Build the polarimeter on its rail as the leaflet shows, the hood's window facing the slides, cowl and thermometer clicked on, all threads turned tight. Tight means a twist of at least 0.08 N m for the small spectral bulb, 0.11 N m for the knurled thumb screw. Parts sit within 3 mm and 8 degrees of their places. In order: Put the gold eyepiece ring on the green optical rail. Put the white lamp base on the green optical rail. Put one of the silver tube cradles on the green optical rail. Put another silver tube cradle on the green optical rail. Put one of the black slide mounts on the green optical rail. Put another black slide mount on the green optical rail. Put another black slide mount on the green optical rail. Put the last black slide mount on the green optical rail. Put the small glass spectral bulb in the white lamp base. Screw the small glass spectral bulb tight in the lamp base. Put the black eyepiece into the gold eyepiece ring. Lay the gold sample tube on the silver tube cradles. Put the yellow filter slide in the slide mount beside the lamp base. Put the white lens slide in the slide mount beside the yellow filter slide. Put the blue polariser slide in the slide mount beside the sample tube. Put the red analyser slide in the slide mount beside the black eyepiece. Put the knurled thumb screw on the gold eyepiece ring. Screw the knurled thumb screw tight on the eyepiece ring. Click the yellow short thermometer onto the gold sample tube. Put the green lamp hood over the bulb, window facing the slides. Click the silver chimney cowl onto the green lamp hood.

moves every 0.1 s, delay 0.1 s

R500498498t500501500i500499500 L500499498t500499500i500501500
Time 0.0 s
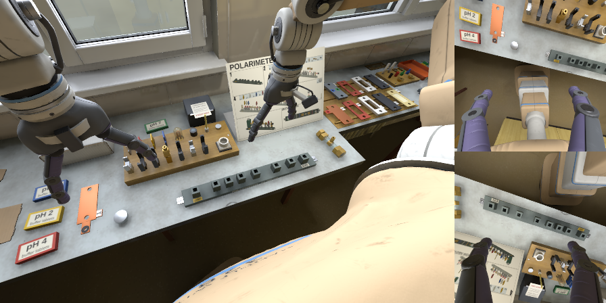C551 R529595344500600500418500443126t500426646i500574647e579509331 L447575293500600500582500557126t500575646i500426647e421495244 E465551

R498498498500502500500t500512500i500488500 L498498496t500488500i500512500
R495499499500505500500 L496497494
R487504499500511500500t500510499i500490499 L490499488t500490500i500511500e491494491
R479513499500517500500t500507499i500490499 L483505480t500493500i500511500e481494487
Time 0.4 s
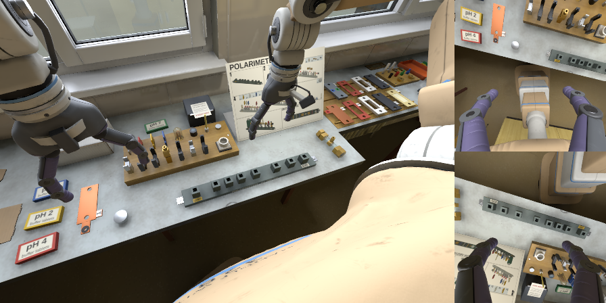C551 R527596344500600500414500449107t500438646i500561647e576509332 L445574291500600500582500557108t500562646i500438647e419494242 E465551

R470522499501523500500t500506500i500489500 L475510471t500494500i500511500
R463528499501528500500t500505500i500488500 L470513466t500495500i500511500
R459531500500532500500t500506500i500488500 L467515462t500494500i500511500
R457532500500533501500t500507500i500488500 L466515460t500493500i500511500
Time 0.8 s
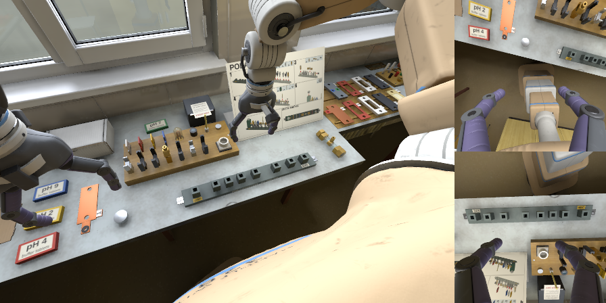C551 R513608345501600499401501486086t500445646i500548647e560514338 L434580278500600501582500557087t500555647i500452647e404494233 E465551

R458533500501532501500t500508500i500488500 L467515460499500500500t500492500i500511500
R459533500501532501500t500508500i500488500 L466515459t500492500i500511500
R464530500501528501500t500508500i500495500e459523500 L466515460t500492500i500512500
R470527500501524501500t500508500i500495500 L466516460499500500500t500492500i500512500
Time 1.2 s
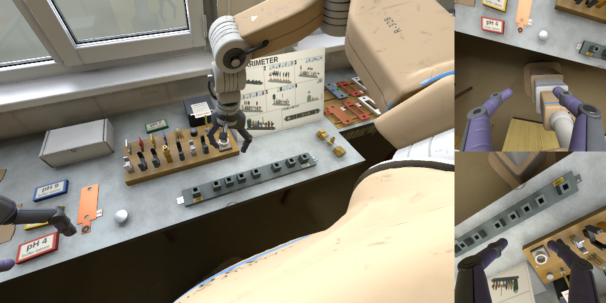C551 R495623345501600499406501534062t500457646i500535647e542524340 L418588260500600500582499557060t500543647i500467647e389498220 E465551

R481521500501517501500t500509500 L466516460t500493500i500513500e474512464
R492515499501510501500t500505500i500491499 L466515460499500500500t500489500i500513500e476513461
R498508499501504501500t500521496i500468490 L467515460t500488500i500513500e478516459
Rt500505500i500501500 L468515462t500487499i500506499
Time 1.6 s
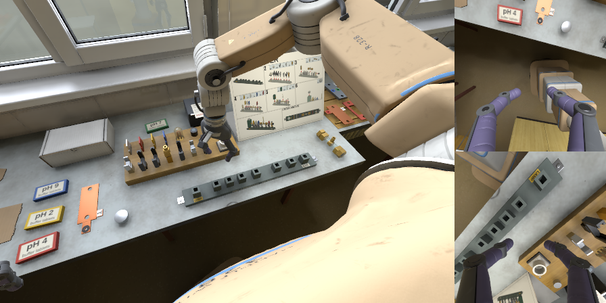C551 R491629346500600500411500546038t500468645i500522645e536530339 L405594246501600500582499557036t500532647i500480647e378504203 E465551

Ri500509502 L471515467t500487499i500505499
R501499500500500500500 L477514473t500487500
L486513482t500489496i500519492
L494511491t500496500i500501500
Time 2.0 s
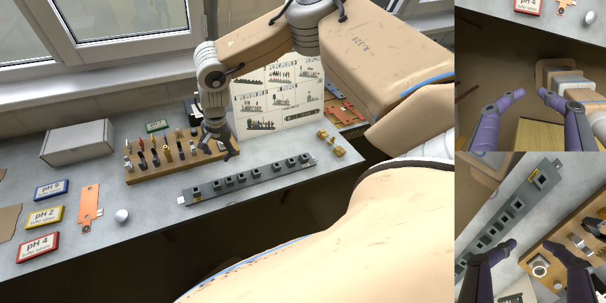C551 R491629346501600500411500546046t500468646i500531647e536530340 L394602234501600500582499557006t500515644i500493643e373512190 E465551

L499507497t500489496i500515494
Lt500478490i500526484
L501499500t500503502i500492503
hold
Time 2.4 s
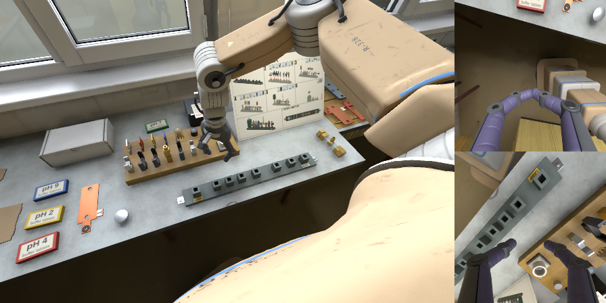C551 R491629346500600500411500546046t500468646i500531647e536530340 L394603234501600499582500557000t500511644i500494643e372514189 E465551

hold
hold
hold
R502497499 L503497500
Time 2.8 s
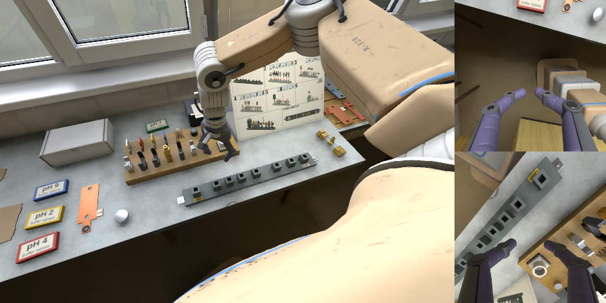C551 R491629346500600500411500546046t500468646i500531647e536530340 L394603234500600499582500557014t500516646i500485646e372514190 E465551

hold
L502498499
hold
hold
R501498499 L501498500
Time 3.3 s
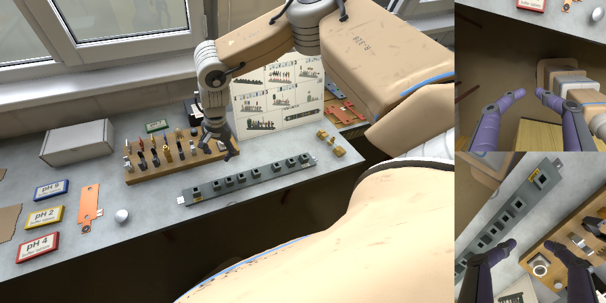C551 R491629346500600500411500546046t500468646i500531647e537530340 L394603234500600499582500557014t500516646i500485647e372513190 E465551

R501493499e506513503 L502492500e494510502
R501485499e510520505 L502484500e490517502
R502480500e509518503 L501479499e492507502
R502480499e504513500 L501480499e497492502
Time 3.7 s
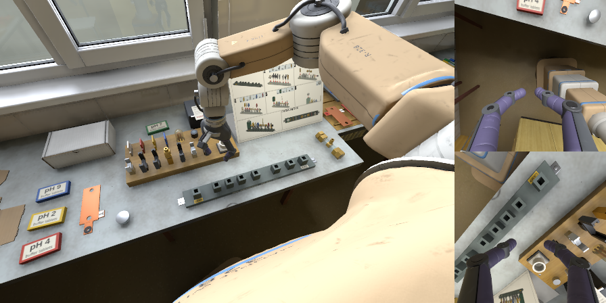C551 R491629346500600500411500546047t500468646i500531647e540541341 L394602234501600499582500557014t500516646i500485647e370523190 E465551

R502485499e501509499 L501485499e500487503
hold
hold
hold
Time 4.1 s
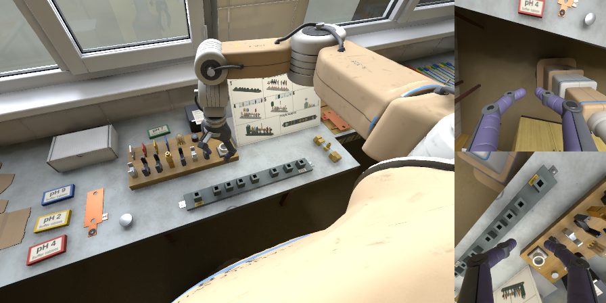C551 R491629346500600500411500546047t500468646i500531647e541546341 L394603234500600499582500557014t500516646i500485647e369522190 E465551

hold
hold
B501501499
B505507495
B511517487
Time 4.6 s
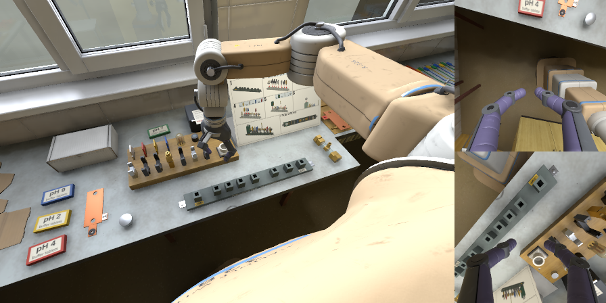C551 R490629346500600500411500546047t500468646i500531647e540546341 L394602234500600499582500557014t500516646i500485647e368522190 E465551

B518529479
L497501498500500499500 B524538472
B530546466
L499499499 B534551462
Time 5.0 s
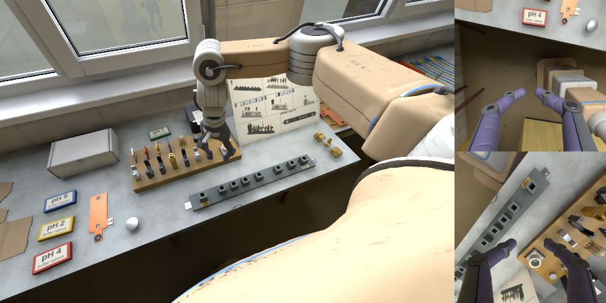C551 R490629346500600500411500546047t500468646i500531647e539546341 L393603234501600499582500557014t500516646i500485647e368523190 E465551

B535553460
B535553460
B535552461
B532548464
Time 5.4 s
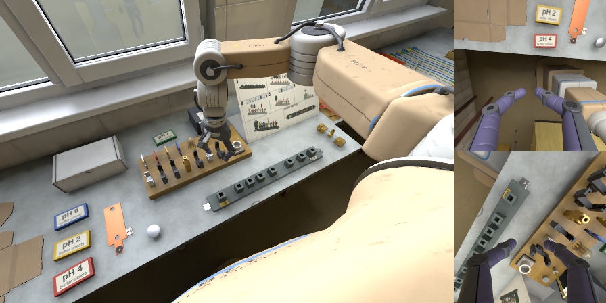C551 R491629346501600500411500546047t500468646i500531647e539546341 L394603234501600499582500557014t500516646i500485647e366522192 E465551

B528542469
B521533476
B514523483
B507511491
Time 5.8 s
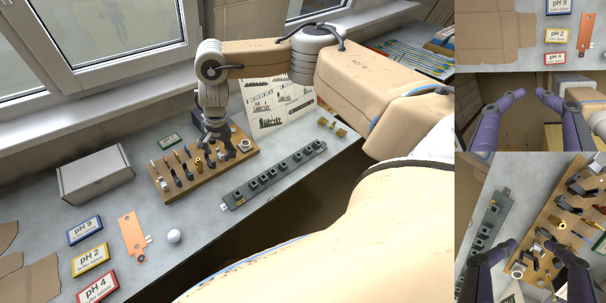C551 R492629346501600500411501546047t500468646i500531647e543546341 L395603234501600499582500557014t500516646i500485647e371522190 E465551

hold
hold
hold
hold
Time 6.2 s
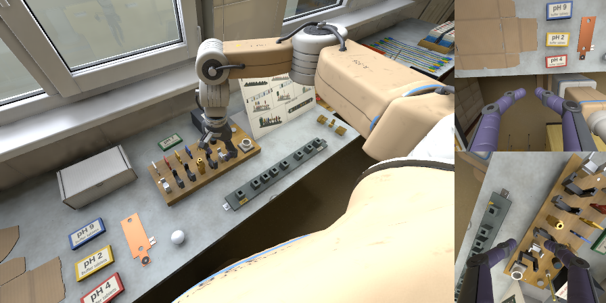C551 R491629346500600500411500546047t500468646i500531647e540546341 L394602234501600499582500557014t500516646i500485647e369522190 E465551

hold
L501499499
hold
hold
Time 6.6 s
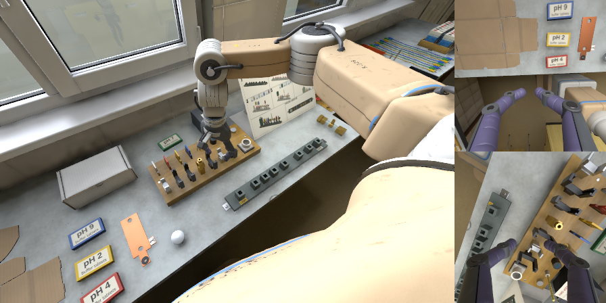C551 R491629346501600500411500546047t500468646i500531647e541546341 L394603234501600499582500557014t500516646i500485647e369522190 E465551

hold
hold
hold
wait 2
R499496499500503500500
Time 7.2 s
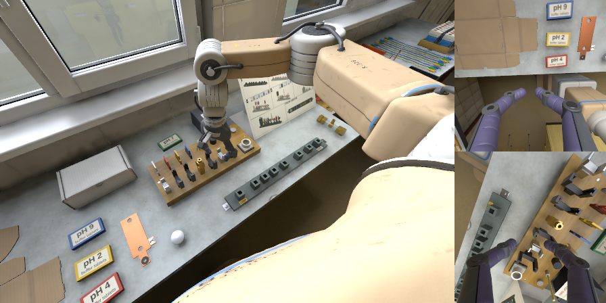C551 R491629346501600500412500547047t500468646i500531647e541546341 L394603234501600499582500557014t500516646i500485647e369522190 E465551

R494494499500507500500e492493498
R483494499500515500500e480486495
R473497500500523500500e469486491
R469508501500525500500e463493487
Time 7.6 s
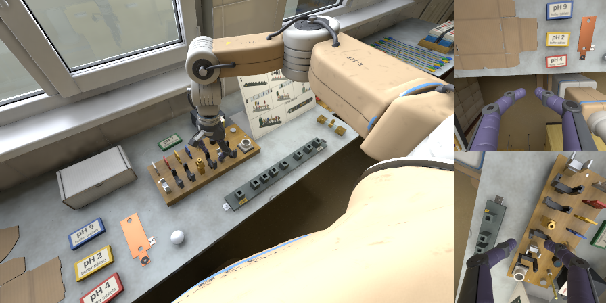C551 R484628346501600499422501563047t500468646i500531647e533542339 L394603234501600499582500557014t500516646i500485647e369522190 E465551

R470520501501523501500e463504486
R481531500501516501500e474515487
R493537500500510501500e484524490
R500533500500505501500
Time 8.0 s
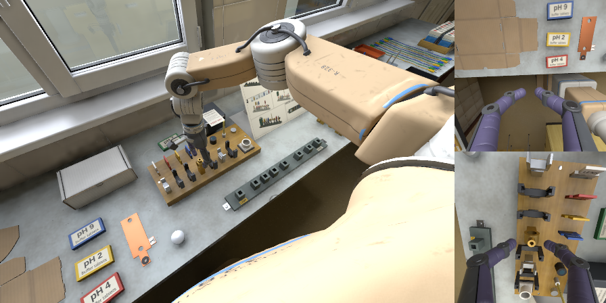C551 R475642347500600499442501581047t500468646i500531647e522547334 L394603234501600499582500557014t500516646i500485647e370522190 E465551

R502524500
R502517499
R501510499501500500500
R502505499
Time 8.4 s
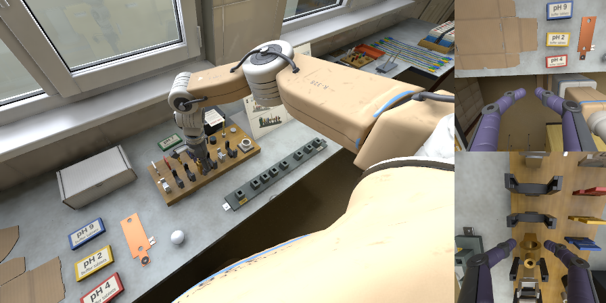C551 R475648347500600500442501582047t500468646i500531647e520552332 L394603234501600499582500557014t500516646i500485647e369522190 E465551

hold
R502499499
hold
hold
hold
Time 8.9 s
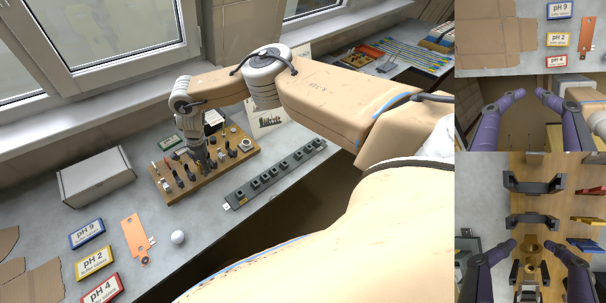C551 R475649347500600500442500582046t500468646i500531647e520553332 L394603234501600499582500557014t500516646i500485647e370522190 E465551

R502500500t500505500i500495500
R502501500500500501500
R502501500t500505500i500495500
Rt500505500i500495500
R502499499t500505500i500495500
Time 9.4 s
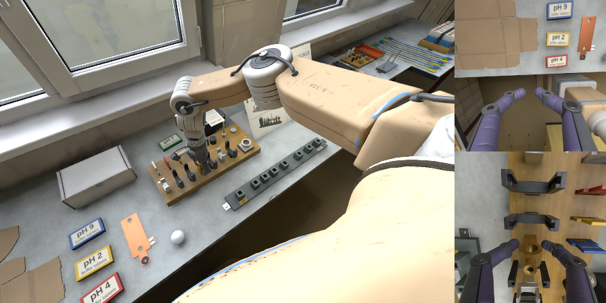C551 R475650347500600500442500582035t500474646i500525647e520553333 L394603234501600499582500557014t500516646i500485647e369522190 E465551

Rt500505500i500495500
Rt500505500i500495500
Rt500505500i500495500
Rt500505500i500495500
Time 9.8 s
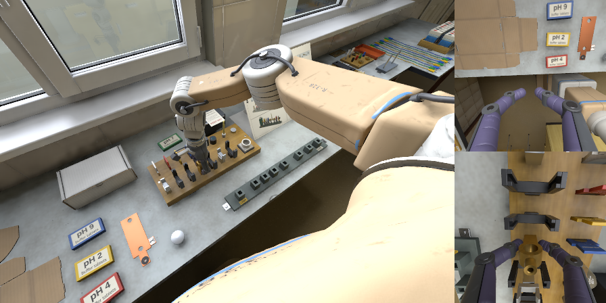C551 R475650347500600500442500582023t500481646i500520647e520553333 L394603234501600499582500557014t500516646i500485647e370522190 E465551

Rt500499500i500495500
Rt500507497i500489496
Rt500516493i500478490
R502494499t500523490i500470484
R502487499i500471485
R501478500i500470485
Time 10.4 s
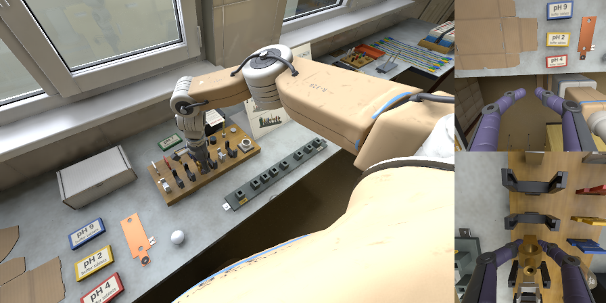C551 R475648347500600500442500582018t500483646i500517646e521552333 L394603234501600499582500557014t500516646i500485647e370522190 E465551

R502469500
R505460500
R510453502e510468509
R519451505e518458509
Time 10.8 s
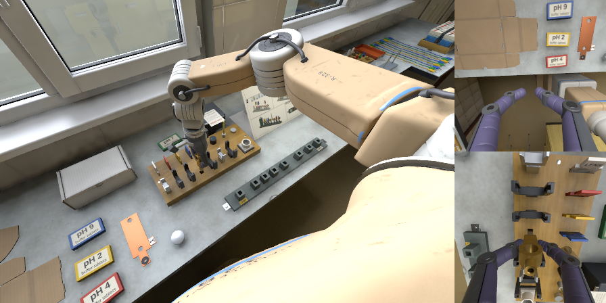C551 R477632347499600500442499582018t500483646i500517646e526542336 L394603234501600499582500557014t500516646i500485647e370522190 E465551

R531456507e527461509
R542465511e538470510
R549477513e541478508
R553486515e544484506
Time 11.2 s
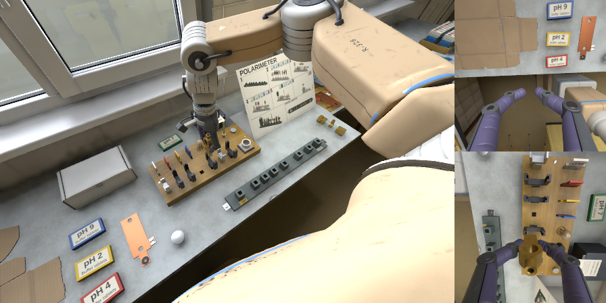C551 R489619351499600501442499582018t500483646i500517646e542528341 L394603234501600499582500557014t500516646i500485647e370522190 E465551

R553493515e544493504
R555497516e546499502
R555498516e543500499
R554499515e541499496
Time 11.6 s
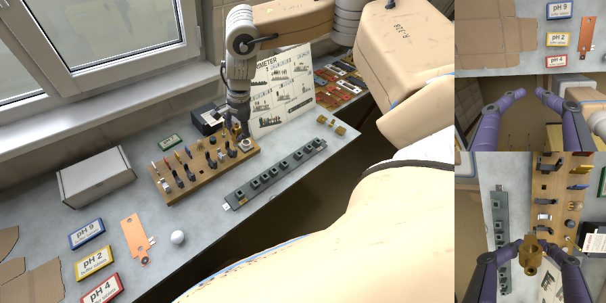C551 R511617358499600500442499582018t500483646i500517646e561526341 L394603234501600499582500557014t500516646i500485647e369522189 E465551

R554500515
R553502514
R553503515
R552505515
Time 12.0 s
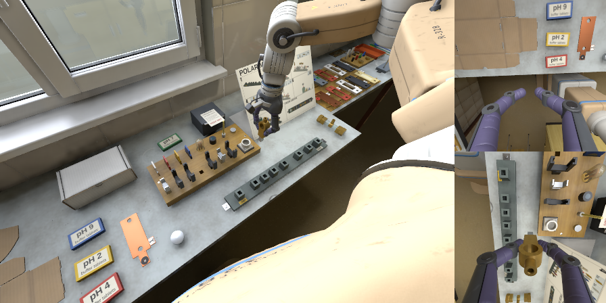C551 R534618364499600500442500582018t500483646i500517646e579528338 L394603234501600499582500557014t500516646i500485647e369522190 E465551

R553507515
R552509514
R551510514
R551510514
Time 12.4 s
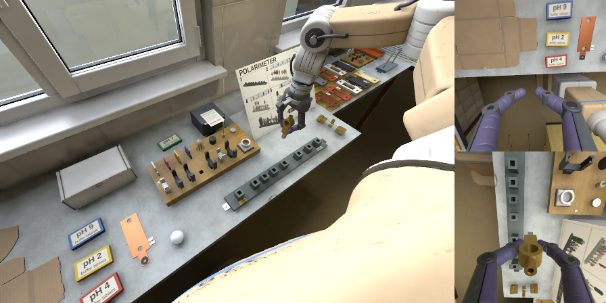C551 R559623372499600500442500582018t500483646i500517646e590532333 L394603234501600499582500557014t500516646i500485647e369522190 E465551

R551510514
R551510514
R551510514
R547510513
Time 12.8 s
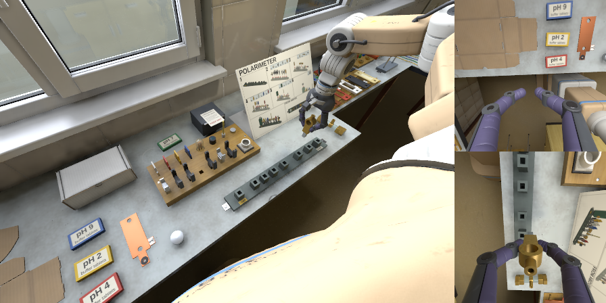C551 R580628378499600499443500582018t500483646i500517646e594536331 L394603234501600499582500557014t500516646i500485647e369522190 E465551

R542511512
R527513508e491515507
R513515503e492517504
R504514499
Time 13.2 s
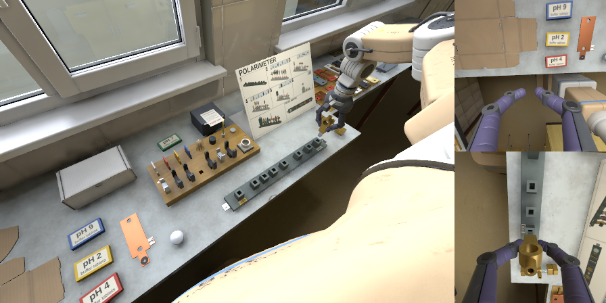C551 R592634382499600499442500582018t500483646i500517646e591542333 L394603234501600499582500557014t500516646i500485647e369522189 E465551

R500509498
R499504498
hold
hold
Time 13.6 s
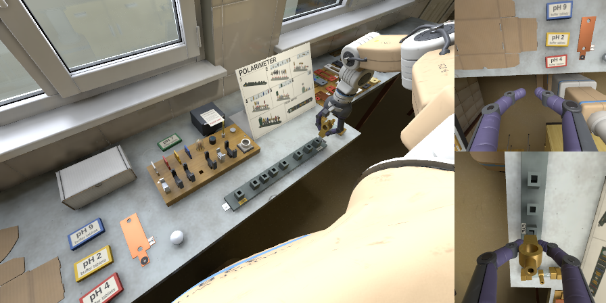C551 R593638382500600500442500582018t500483646i500517646e591544333 L394603234501600499582500557014t500516646i500485647e369522189 E465551

hold
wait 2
R498496498
hold
hold
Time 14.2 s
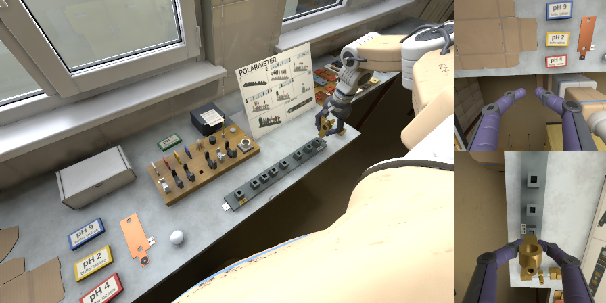C551 R593638382499600500442500582018t500483646i500517646e591543333 L394603234501600499582500557014t500516646i500485647e369522190 E465551

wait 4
R499499499500500499500
R499501499501501499500
R499503499
R500505499
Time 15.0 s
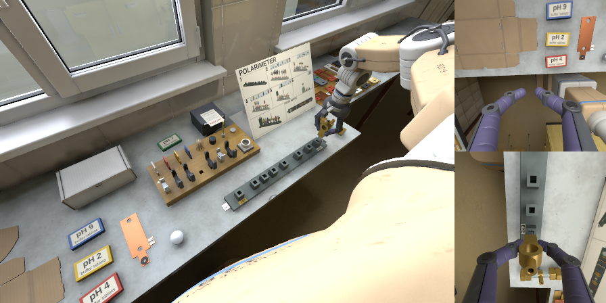C551 R593639382500600501443500582018t500483646i500517646e591544333 L394603234501600499582500557014t500516646i500485647e369522190 E465551

R499508498
R500510498
R500511498
R500511498
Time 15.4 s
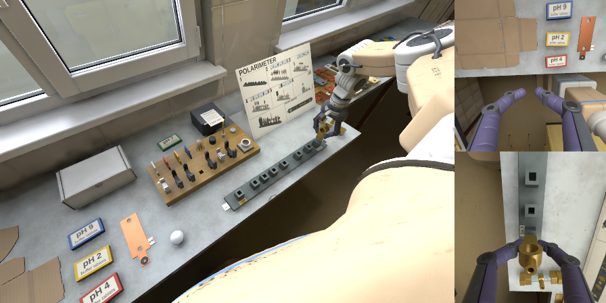C551 R592644382500600501443500582018t500483645i500517646e589547334 L394603234501600499582500557014t500516646i500485647e369522190 E465551

R500505498
R500500498
hold
hold
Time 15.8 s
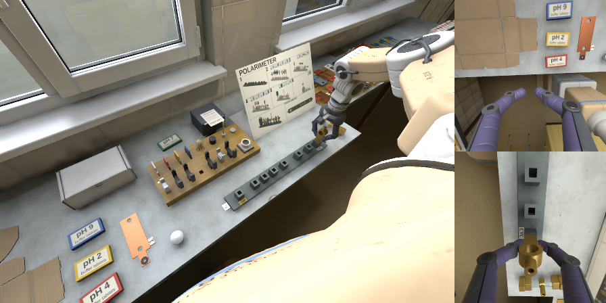C551 R593646383500600501443500582018t500483646i500517646e588548334 L394603234501600499582500557014t500516646i500485647e369522190 E465551

Rt500511496i500484494
Rt500499500i500499500
R500498498t500498500i500502500
R499497498t500496500i500503500
R499493498t500490500i500510500
R499486499t500486500i500516499
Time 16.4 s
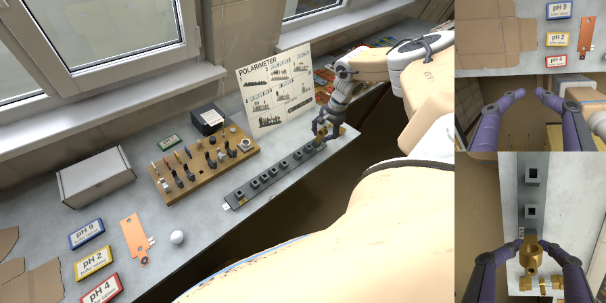C551 R592645382500600500443500582029t500477646i500522647e589547334 L394603234501600499582500557014t500516646i500485647e369522190 E465551

R499474499i500512500
R497463498499500501500t500494500i500506500
R489454498498500502500
R478452497497500503500
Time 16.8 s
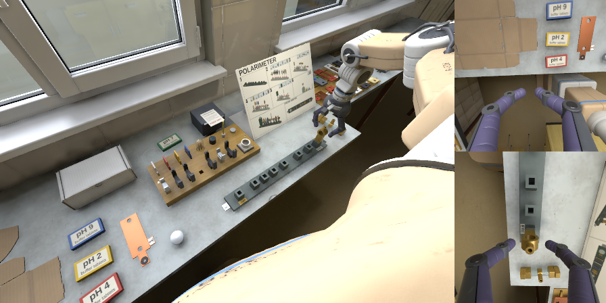C551 R590632383499600500443499582051t500466646i500533647e592541332 L394603234501600499582500557014t500516646i500485647e369522190 E465551

R464460496497500504500
R452473495497500504500
R446490494497499504500e482491509
R442501494497499504500e477495511
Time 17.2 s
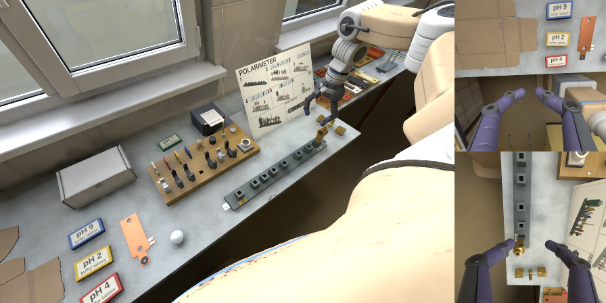C551 R572621381493600496443499582051t500466646i500533647e588536334 L394603234501600499582500557014t500516646i500485647e369523190 E465551

R443510494497500504500
R444515494497500504500
R445517494497500504500
R447520495497500505500
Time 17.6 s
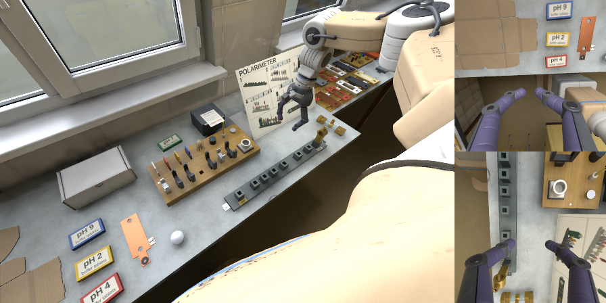C551 R545629379488599491443501582051t500466646i500533647e577539339 L394603234501600499582500557014t500516646i500485647e369523190 E465551

R449523495497500505500
R450524495498500505500
R450525495498500504500
R455523495498500504500
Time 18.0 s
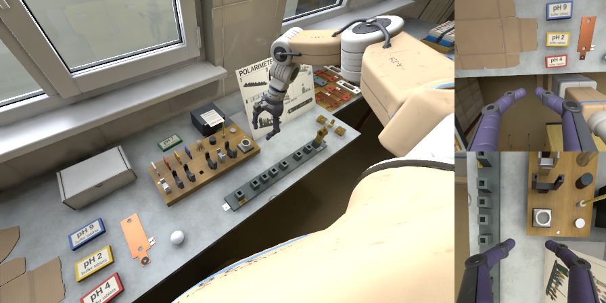C551 R527638378483598487443501582051t500466646i500533647e561546342 L394603234501600499582500557014t500516646i500485647e369523190 E465551

R469523496498500504500
R484522497499500503500
R495517498
R499512499
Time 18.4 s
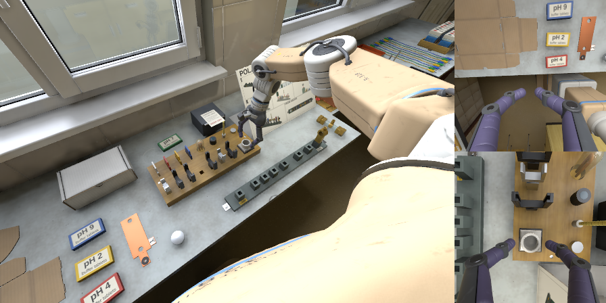C551 R518647377479597485442500582051t500466646i500533647e551554341 L394603234501600499582500557014t500516646i500485647e369523190 E465551

R501505499
hold
R501498498
hold
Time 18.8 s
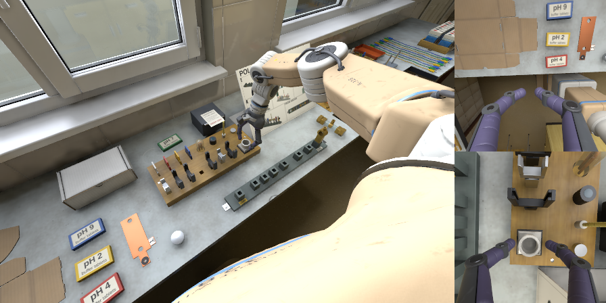C551 R517649377479597485442500582051t500466646i500533647e549555341 L394603234501600499582500557014t500516646i500485647e369523190 E465551

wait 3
R502499497
hold
hold
R501498498
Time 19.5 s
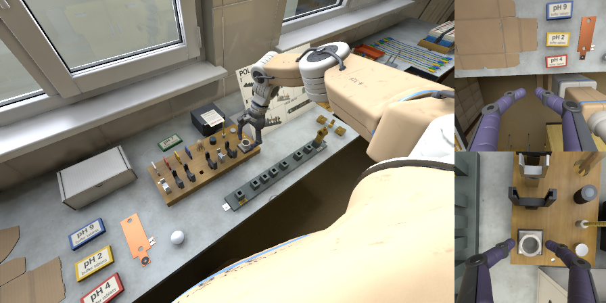C551 R518649377479597485442500582051t500466646i500533647e550555341 L394603234501600499582500557014t500516646i500485647e369523190 E465551

hold
Rt500505500i500495500
R501500498
R501501498t500505500i500495500
R502501498t500505500i500495500
Rt500505500i500495500
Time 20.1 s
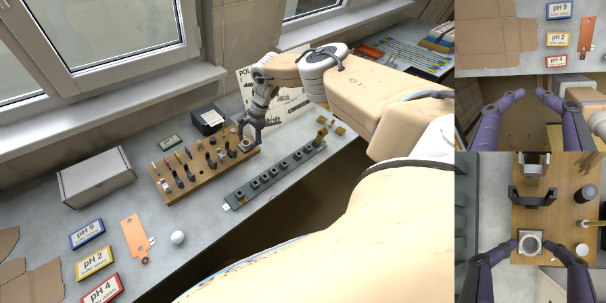C551 R518650377479597485442500582041t500471646i500529647e549556341 L394603234501600499582500557014t500516646i500485647e369523190 E465551

Rt500504500i500495500
Rt500499500i500495500
R500498498t500504499i500493498
Rt500513496i500481494
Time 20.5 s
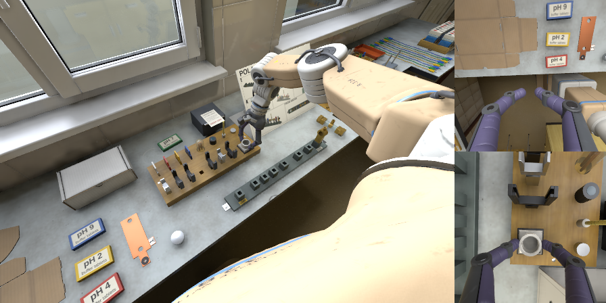C551 R518650377479597485442500582033t500474646i500524647e549556341 L394603234501600499582500557014t500516646i500485647e369523190 E465551

Rt500522492i500472488
R501497498t500522492i500470487
R501493498t500522491i500469486
R501488498
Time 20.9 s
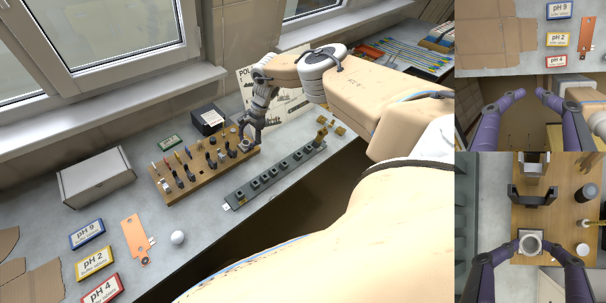C551 R518649377479597485442500582031t500476645i500524646e550555341 L394603234501600499582500557014t500516646i500485647e369523190 E465551

R501479497
R500470496
R500463490
R498460481
